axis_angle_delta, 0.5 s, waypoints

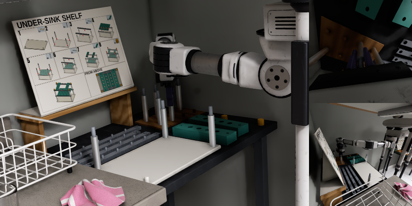R 840 -267 940, 0 -1 -100, -50 86 -1, 19. Base. Camera -320 1098 1406, 65 -72 -25, -75 -65 -9

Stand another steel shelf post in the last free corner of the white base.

position: -0.1 0.1 2.0; gripper: 0.0
